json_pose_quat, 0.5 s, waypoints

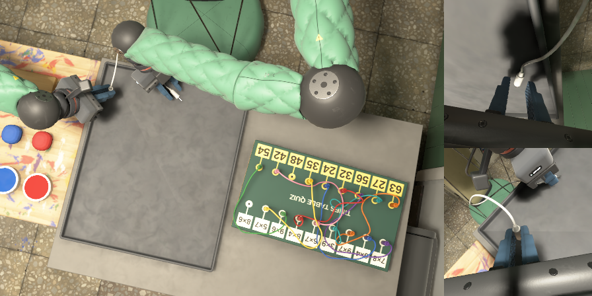R 520 -218 88, -41 49 -77, 77 64 0, 11. L 502 -56 30, 36 38 -85, -72 69 0, 26. Base. Camera 801 86 1137, -13 0 -99, -1 100 0
{"right": {"position": [0.520, -0.218, 0.088], "rotation": [0.307, -0.398, -0.852, -0.146], "gripper": 0.011}, "left": {"position": [0.502, -0.056, 0.030], "rotation": [0.251, -0.376, 0.886, 0.108], "gripper": 0.026}, "base": [0.000, 0.000, 0.000]}

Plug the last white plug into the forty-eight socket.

{"right": {"position": [0.519, -0.218, 0.088], "gripper": 0.000}, "left": {"position": [0.502, -0.056, 0.020], "rotation": [0.252, -0.375, 0.886, 0.108], "gripper": 0.000}, "base": [0.000, 0.000, -0.001]}
